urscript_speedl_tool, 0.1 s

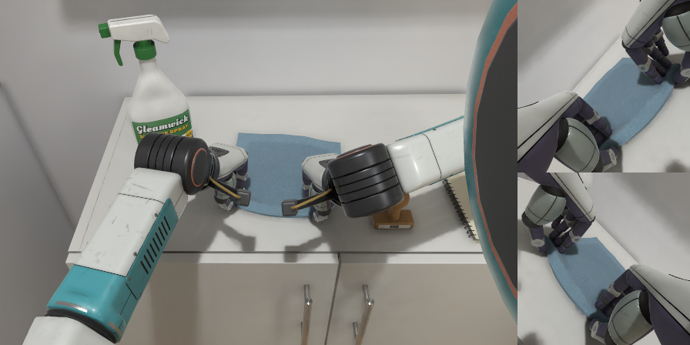R 76 573 482, -2 100 9, -18 -9 98, 13, tips 15 31 122, 21 60 122, 4 58 123, -12 55 120, -27 60 107. L -56 573 508, 3 100 8, -37 9 -93, 14, tips 15 -31 122, 21 -61 122, 4 -58 123, -12 -55 120, -27 -59 108. Camera 589, -2 71 70, 100 3 0

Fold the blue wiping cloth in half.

speedl(in_tool([0.000, 0.000, 0.000, 0.00, 0.00, 0.00]), a=5) # right
rq_move(239) # right
set_thumb([0.000, 0.018, 0.001]) # right
set_index([0.000, 0.000, 0.000]) # right
set_middle([0.000, -0.013, 0.001]) # right
set_ring([0.000, -0.018, 0.000]) # right
set_little([0.000, -0.012, 0.000]) # right
speedl(in_tool([0.000, 0.000, 0.000, 0.00, 0.00, 0.00]), a=5) # left
rq_move(238) # left
set_thumb([0.000, -0.022, 0.001]) # left
set_index([0.000, 0.000, 0.000]) # left
set_middle([0.000, 0.000, 0.000]) # left
set_ring([0.000, 0.018, 0.000]) # left
set_little([0.000, 0.010, 0.000]) # left
